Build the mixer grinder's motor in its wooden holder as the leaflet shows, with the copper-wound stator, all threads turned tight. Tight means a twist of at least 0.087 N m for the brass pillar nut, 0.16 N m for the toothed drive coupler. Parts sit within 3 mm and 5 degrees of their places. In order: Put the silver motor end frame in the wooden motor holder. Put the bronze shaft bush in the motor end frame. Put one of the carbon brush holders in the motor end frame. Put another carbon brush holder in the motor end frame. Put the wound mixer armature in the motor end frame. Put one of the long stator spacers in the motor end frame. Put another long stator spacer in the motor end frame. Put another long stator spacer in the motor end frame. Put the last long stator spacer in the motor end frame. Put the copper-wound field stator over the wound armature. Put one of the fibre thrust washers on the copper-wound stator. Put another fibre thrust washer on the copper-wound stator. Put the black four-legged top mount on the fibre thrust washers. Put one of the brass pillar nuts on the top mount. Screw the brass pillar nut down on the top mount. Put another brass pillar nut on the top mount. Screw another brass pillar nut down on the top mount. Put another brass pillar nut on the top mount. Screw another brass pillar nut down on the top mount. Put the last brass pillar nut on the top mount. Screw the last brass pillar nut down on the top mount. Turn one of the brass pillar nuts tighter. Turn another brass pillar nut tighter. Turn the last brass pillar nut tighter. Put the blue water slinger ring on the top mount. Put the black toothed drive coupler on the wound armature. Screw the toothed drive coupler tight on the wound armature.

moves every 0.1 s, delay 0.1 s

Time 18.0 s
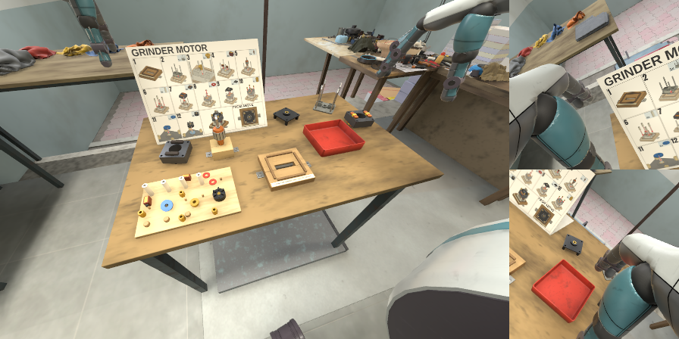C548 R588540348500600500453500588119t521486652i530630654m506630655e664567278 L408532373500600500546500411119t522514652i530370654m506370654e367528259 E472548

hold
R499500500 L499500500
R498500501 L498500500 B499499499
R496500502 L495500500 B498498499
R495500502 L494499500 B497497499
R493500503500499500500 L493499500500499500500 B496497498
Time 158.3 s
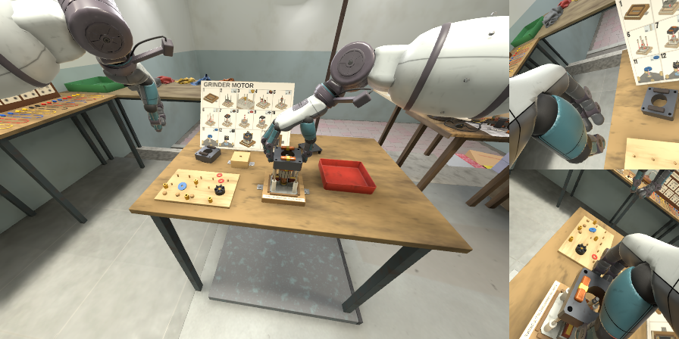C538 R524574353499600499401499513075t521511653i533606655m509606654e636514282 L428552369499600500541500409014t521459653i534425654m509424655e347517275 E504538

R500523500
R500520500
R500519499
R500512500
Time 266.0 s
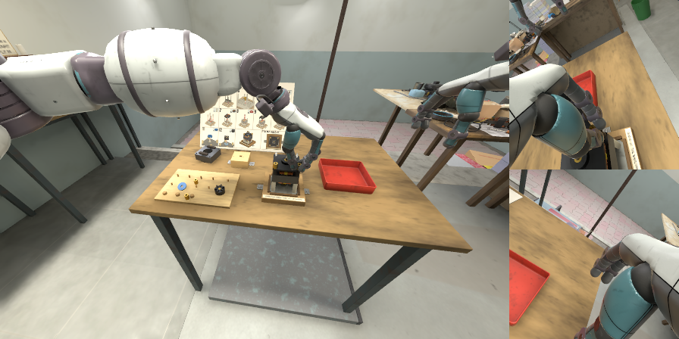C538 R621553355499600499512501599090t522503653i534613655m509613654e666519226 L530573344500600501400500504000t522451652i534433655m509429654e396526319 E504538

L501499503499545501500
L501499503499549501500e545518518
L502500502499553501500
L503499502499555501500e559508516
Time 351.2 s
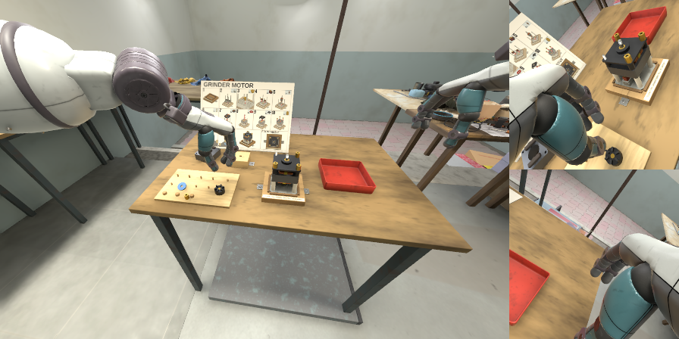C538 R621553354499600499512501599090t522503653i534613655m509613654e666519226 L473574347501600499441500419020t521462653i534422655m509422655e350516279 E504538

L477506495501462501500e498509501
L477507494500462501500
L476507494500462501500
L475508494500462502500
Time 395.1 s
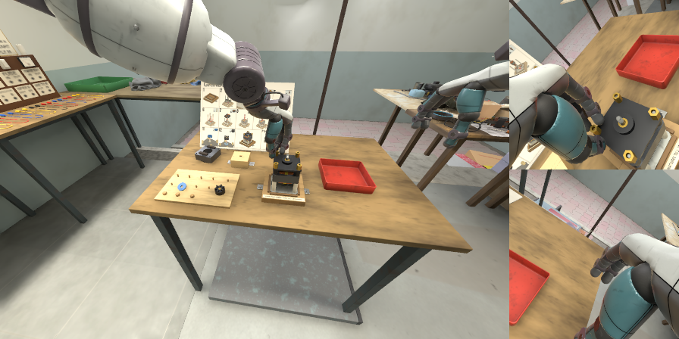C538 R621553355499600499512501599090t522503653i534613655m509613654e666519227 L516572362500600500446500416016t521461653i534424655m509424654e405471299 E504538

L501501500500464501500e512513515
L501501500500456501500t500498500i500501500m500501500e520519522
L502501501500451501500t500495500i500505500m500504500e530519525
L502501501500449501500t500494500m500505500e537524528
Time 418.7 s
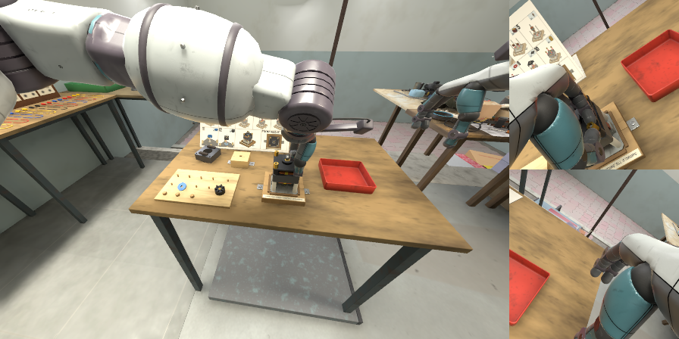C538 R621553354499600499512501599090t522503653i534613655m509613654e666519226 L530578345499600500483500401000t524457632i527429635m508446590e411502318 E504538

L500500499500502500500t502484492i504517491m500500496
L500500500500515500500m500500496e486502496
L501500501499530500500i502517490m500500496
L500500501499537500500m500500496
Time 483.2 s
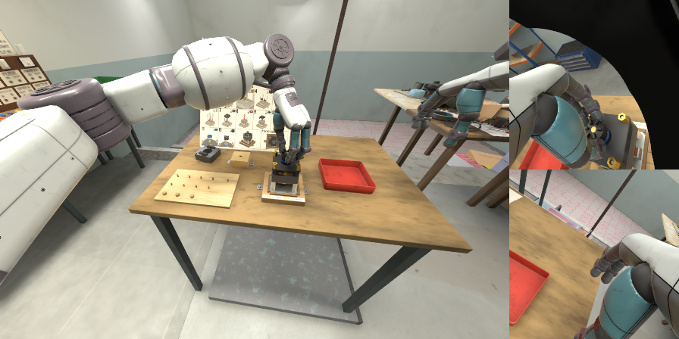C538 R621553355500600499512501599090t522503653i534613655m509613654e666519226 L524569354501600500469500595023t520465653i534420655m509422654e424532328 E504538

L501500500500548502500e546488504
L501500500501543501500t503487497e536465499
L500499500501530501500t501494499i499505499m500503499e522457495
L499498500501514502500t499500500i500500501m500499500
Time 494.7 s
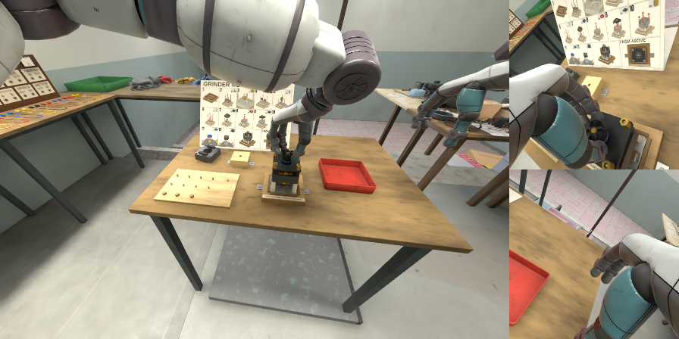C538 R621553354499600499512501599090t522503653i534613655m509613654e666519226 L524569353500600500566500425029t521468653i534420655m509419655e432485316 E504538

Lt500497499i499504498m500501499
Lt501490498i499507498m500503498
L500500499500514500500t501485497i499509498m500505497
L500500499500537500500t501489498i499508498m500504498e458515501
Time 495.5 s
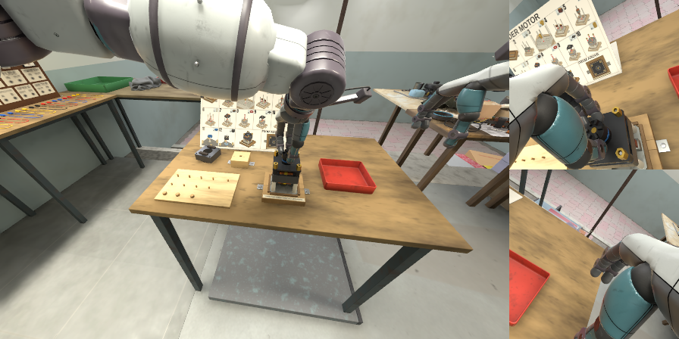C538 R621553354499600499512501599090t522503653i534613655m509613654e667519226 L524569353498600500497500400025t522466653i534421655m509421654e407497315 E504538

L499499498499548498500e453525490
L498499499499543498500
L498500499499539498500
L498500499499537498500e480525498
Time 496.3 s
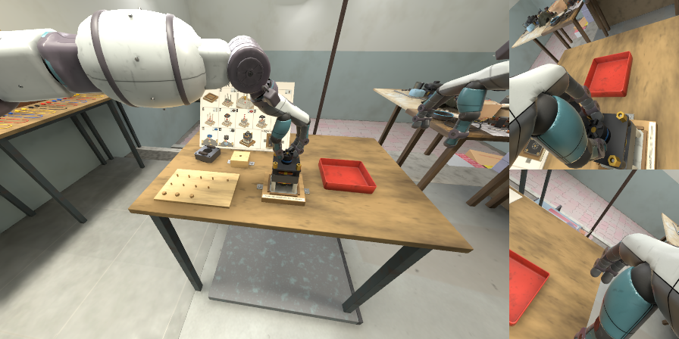C538 R621553354499600499512501599090t522503653i534613655m509613654e666519226 L524569354499600501406499466024t522465653i534420655m508420654e389520314 E504538

L499500500499539499500
L499500500499541500500e522525514
L499500500499544500500
L499500500499547501500
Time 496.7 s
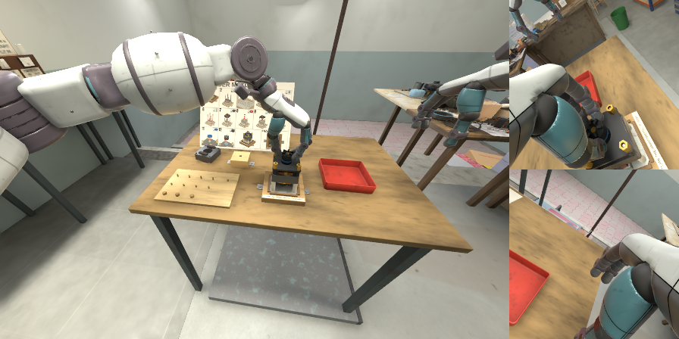C538 R621553354499600499512501599090t522503653i534613655m509613654e666519226 L524569354500600501403500523024t521465653i534420655m508420654e398532320 E504538

L499500500499551501500e550513519
L500500500499553501500e554502517
L501500500499555501500e559494515
L501500500500556501500e560491512
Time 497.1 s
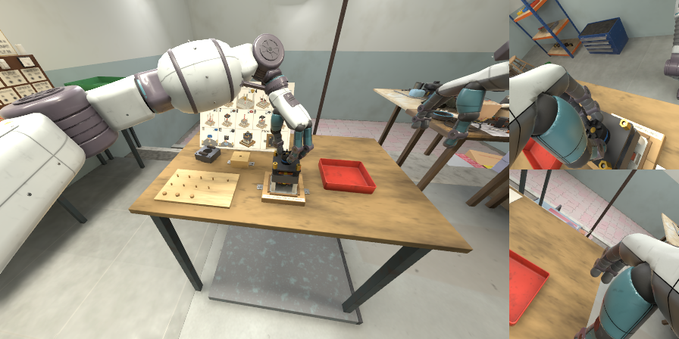C538 R621553354500600499512501599090t522503653i534613655m509613654e666519226 L524569354501600500445500583024t520465653i534421655m508420654e419535327 E504538

L501500500500552501500
L500500500501545502500e543481504
L501500500501541502500e535452498
Re500500500 L501499500501537502500e529436492
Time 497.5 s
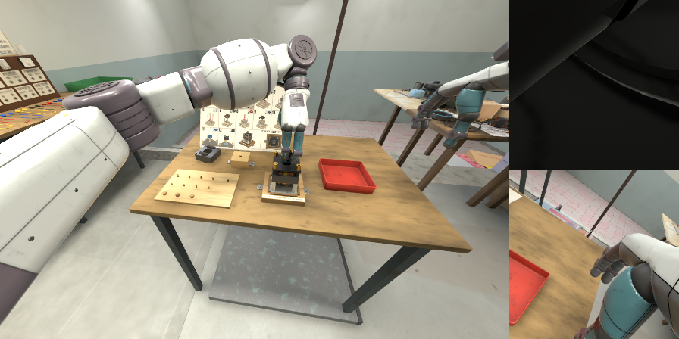C538 R621553354499600499512501599090t522503653i534613655m509613654e666519226 L524569354501600500514500599024t521466653i534421655m508421654e437526329 E504538

L500499500501531501500t501488497e524441489
L499499500500520501500t499491498i499509497m501503499e515463491
L499499501500509501500t498489497i499511497
Lt497487497m501503499
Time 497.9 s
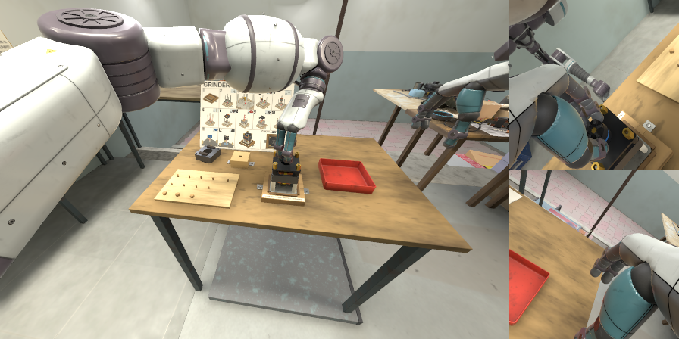C538 R621553355499600499512501599090t522503653i534613655m509613654e666519227 L524569354500600499549501587025t523467653i533421655m508422654e444509326 E504538

L499499501t497486496i499512496m500504498
Lt498488497i499511497m500504498
Lt499494499i499505499m500502499
Lt501500500i500499500m500499500
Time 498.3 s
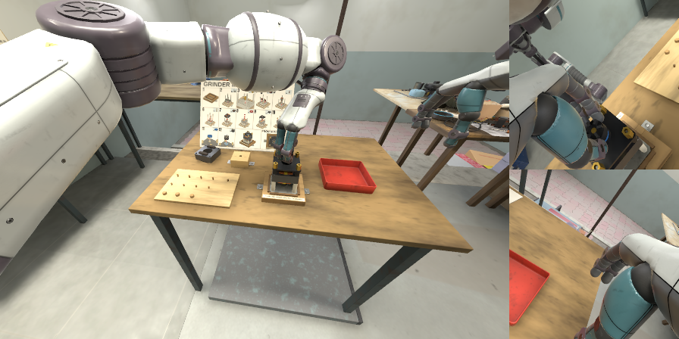C538 R621553354499600499512501599090t522503653i534613655m509613654e666519226 L524569354499600500550501587024t522466653i534421655m509422654e444509326 E504538

Lt500501500
Lt500501500i500499500m500499500
Li500499500m500499500
Lt500502500i500498500m500498500
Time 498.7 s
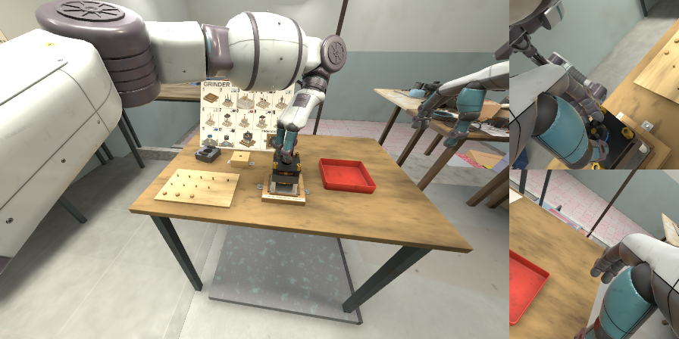C538 R621553354499600499512501599090t522503653i534613655m509613654e666519226 L524569354499600500550501586028t523468653i534419655m509419654e445509326 E504538

Lt500506500i500494500m500494500
Lt499506500i500493500m500493500
Lt499503500m500495500
Lt499499500i500498499
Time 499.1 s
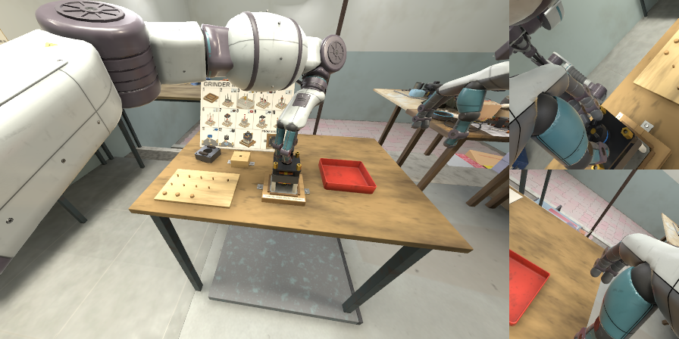C538 R621553354499600499512501599090t522503653i534613655m509613654e666519226 L524569354499600500550501586040t522473653i534413655m509413654e444509326 E504538

L500500500500489500500
L500500500500474500500e484500499
L499500500500475500500t500499500
hold
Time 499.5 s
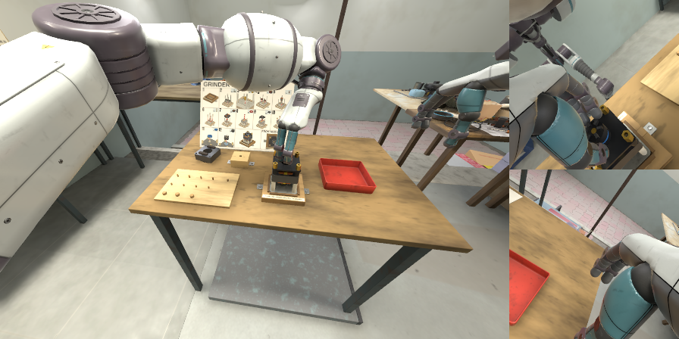C538 R621553354499600499512501599090t522503653i534613655m509613654e666519226 L524569354499600500530500596039t522472653i534412654m509412654e440509326 E504538

hold
hold
hold
Lm500501500
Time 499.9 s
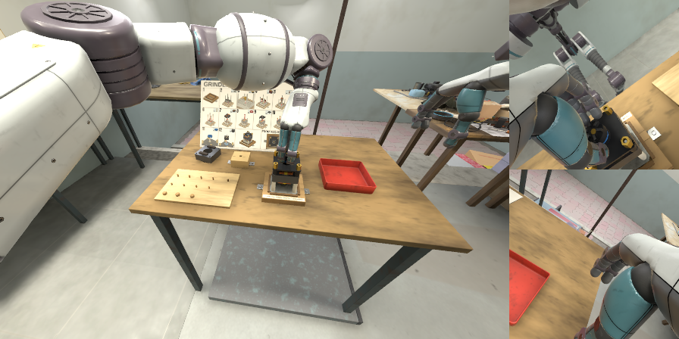C538 R621553354499600499512501599090t522503653i534613655m509613654e666519226 L524569354499600500525500597039t522472653i534412654m509412654e440509326 E504538

Lt500496500i500503500m500504500
Lt500495500i500504500m500505500
Lm500505500
Lt500496500i500504500m500505500
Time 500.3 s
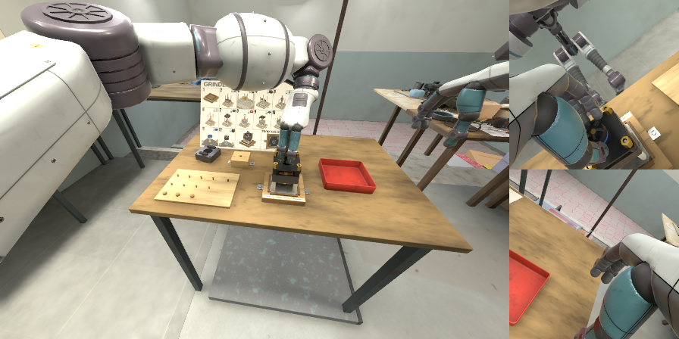C538 R621553354499600499512501599090t522503653i534613655m509613654e666519226 L524569354500600500525500597032t522468653i534415654m509416655e440510326 E504538

Lt499501500i500504500m500505500
Li500504500m501500500
Li500504501m500499500
Li500504501
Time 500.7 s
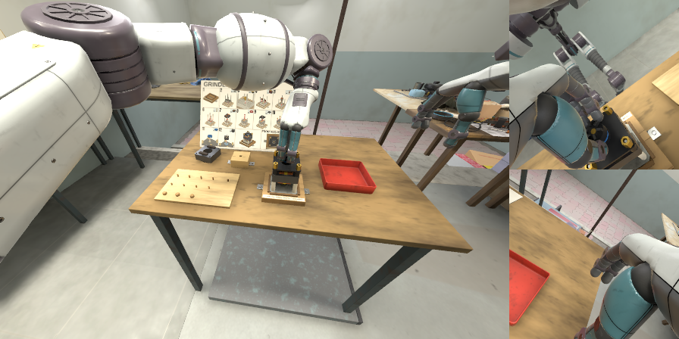C538 R621553354499600499512501599090t522503653i534613655m509613654e666519226 L524569354500600500525500597029t521469653i534420654m509419655e440510326 E504538

Lt500497500i499501500m500502500
Lt501485496i499506497m500508497
Lt502480495i498508496m500510496
hold
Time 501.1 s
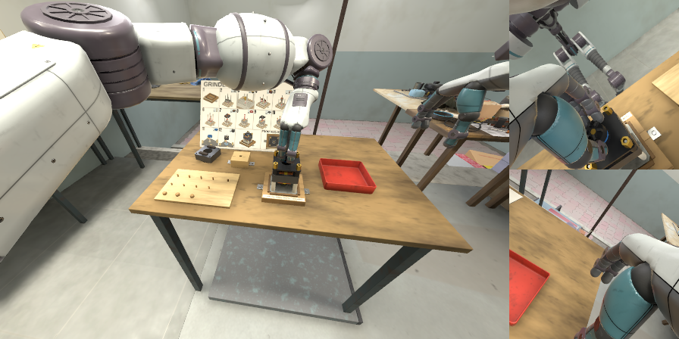C538 R621553354499600499512501599090t522503653i534613655m509613654e666519226 L524569354499600500525500597025t522466653i534421654m509420654e440510326 E504538

L500499500500508500500t501480494i498509497m499510496
L500499500500518500500t502477493i499510497m499511496e512498500
L501499500500525500500t501476493i499511497m499512496e515496499
L501498500500527500500t501473491i498513496m500513495e516484495
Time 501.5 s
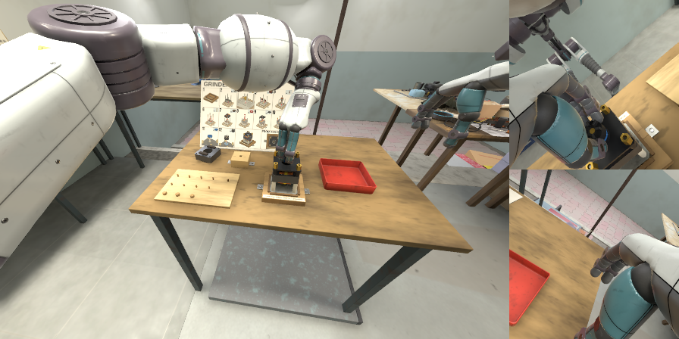C538 R621553355499600499512501599090t522503653i534613655m509613654e666519226 L524570354500600500541500591023t524465653i534421654m508421654e444509326 E504538

L501499499501528500500t499470489i498515495m500514494e517474492
L500499499501528500500t498469489i498516495m500514494e516472491
L500498499500526500500t496469489e514477492
L500499500500524501500e509483493
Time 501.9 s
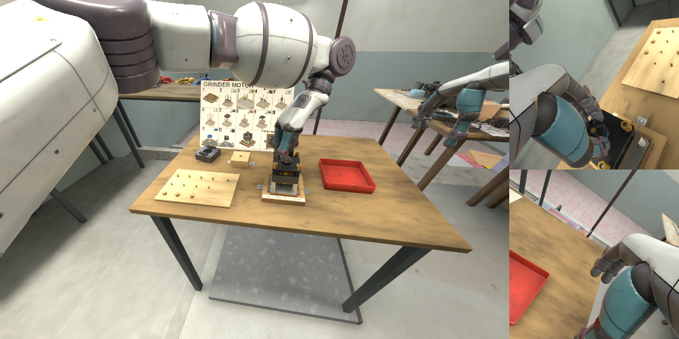C538 R621553355499600499512501599090t522503653i534613655m509613654e666519227 L524570354500600499573500568022t527464653i534421654m509422654e450500323 E504538

L500499500501517500500t494469488
L500499500501509500500
Lt491470488i497517494
hold
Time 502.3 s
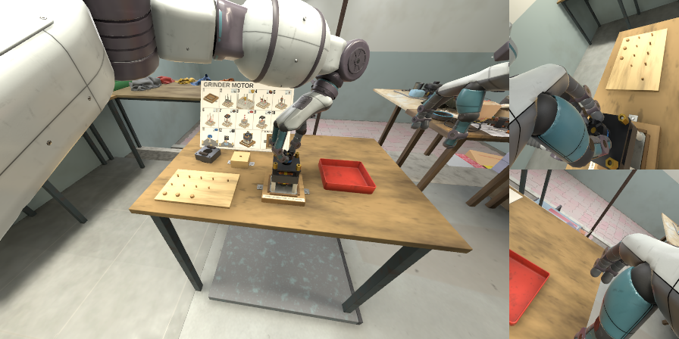C538 R621553355499600499512501599090t522503653i534613655m509613654e666519226 L524570354500600500585500553022t529464652i535421655m508423654e451498322 E504538

Lt490470489
Lt496474492i498515495m500512495
Lt495488497i499507498m500505498
Lt500500499i500499500m500499500
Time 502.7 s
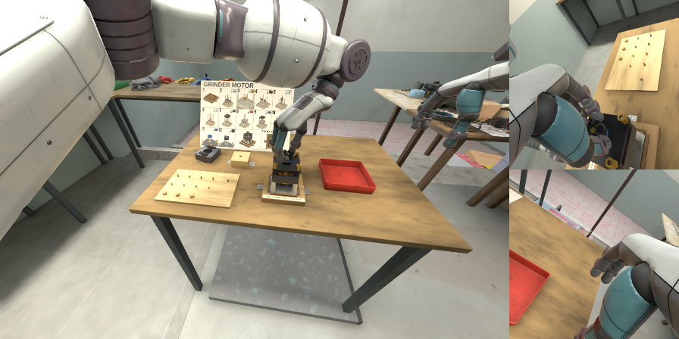C538 R621553355499600499512501599090t522503653i534613655m509613654e666519226 L524570354500600500585500553022t530464653i534421654m508423654e451498322 E504538

Lt499500500
Lt499500500i500499500m500499500
Lt498500500m500499500
Lt499501500i500499500m500498500
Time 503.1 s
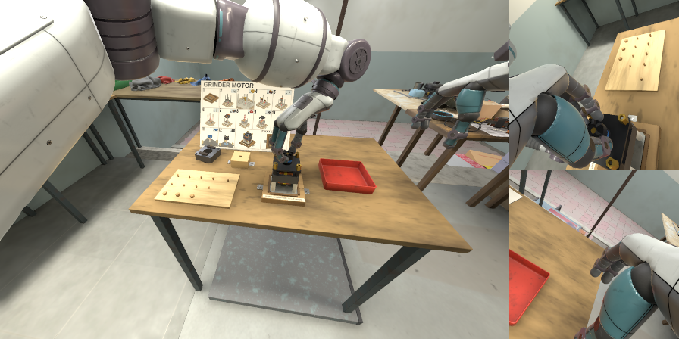C538 R621553355499600499512501599090t522503653i534613655m509613654e666519226 L524570354500600500585500553026t530466653i534418655m508421654e451497322 E504538

Lt497505500i500494500m500493500
Lt494506500i499493500m501491500
Lt493505500i499495500m501494500
L500500500500499500500t494502500i499499500
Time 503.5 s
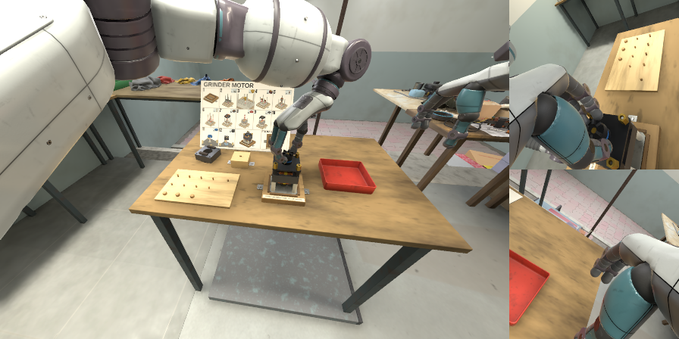C538 R621553355499600499512501599090t522503653i534613655m509613654e666519226 L524569354500600500585500552037t526471653i534413655m508413654e451497322 E504538

L500500500500483500500i500501500e500502501
L499500501500461500500e493505502
L498500501500449500500e486505503
L498500501499449500500e478504502
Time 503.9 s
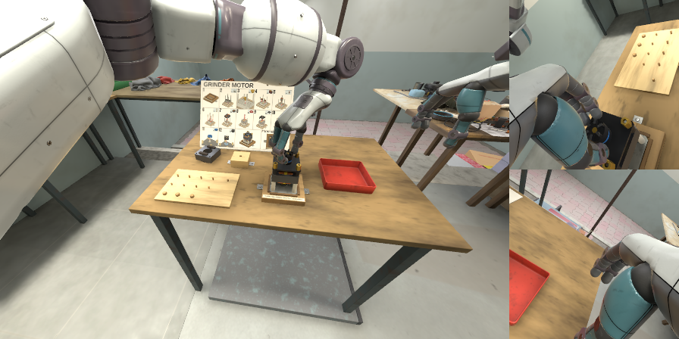C538 R621553354499600499512501599090t522503653i534613655m509613654e666519226 L524569354499600501561500579039t522472653i534413655m509412654e448498323 E504538

L498499501499464499500
L499500500499483499500
hold
hold
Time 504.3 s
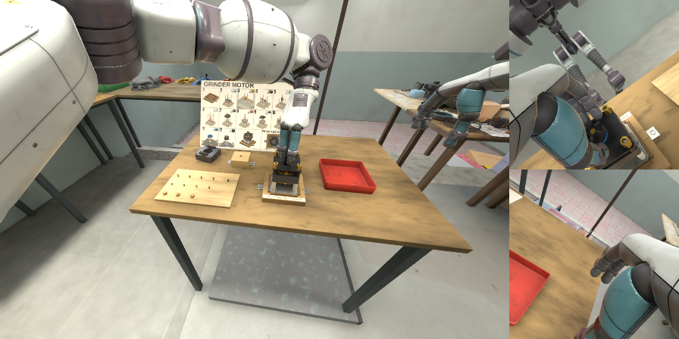C538 R621553355499600499512501599090t522503653i534613655m509613654e666519226 L524569354499600500523500597039t522472653i534413655m509412654e443499323 E504538

Li500501500
Lt500497500i500505500m500504500
Lt500496500i500505500m500505500
Li500505500m500505500
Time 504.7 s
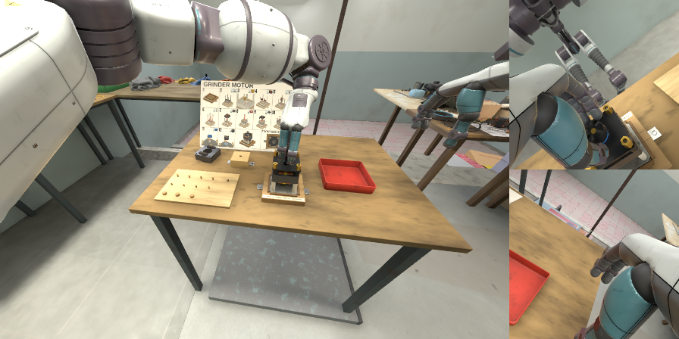C538 R621553355499600499512501599090t522503653i534613655m509613654e666519226 L524569354500600500523500597035t522471653i534415655m509414654e442500323 E504538

Lt499497500i500506500m500505500
Lt499497500i500505500m500505500
Lt500501500i500503500m500505500
Lt500498499m500501499
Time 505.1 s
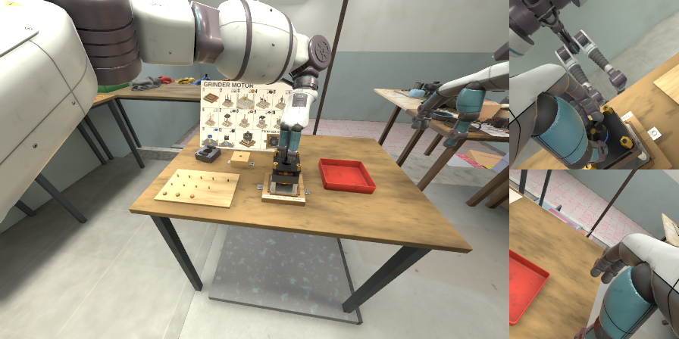C538 R621553355499600499512501599090t522503653i534613655m509613654e666519226 L524569354500600500523500597028t521469653i534421655m509420655e442500323 E504538

Lt501484496i499508497m500506497
Lt502474493i498513496m499510495
hold
L500499500500508500500t503476493i498513496m499512496e505498499
L500499500500519500500t503476493
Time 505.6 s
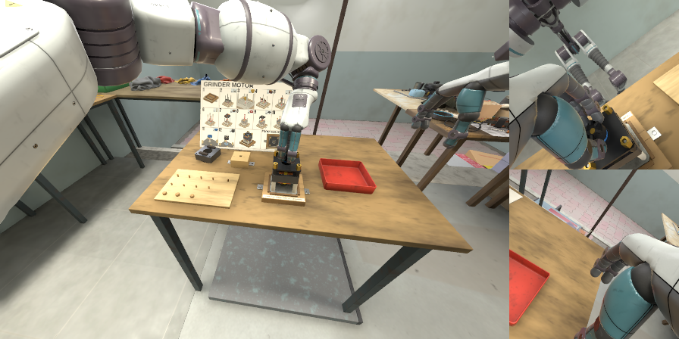C538 R621553354499600499512501599090t522503653i534613655m509613654e666519226 L524570354500600500524500597024t521465653i534422655m508420654e443499323 E504538

L501499500500526500500t502475493e515498499
L501499500500527500500t501473491i497515495m500512495
L500499500501527500500t499469489i497517494m500513494e512495498
L500499500501528500500t497469488i497519493m500513494
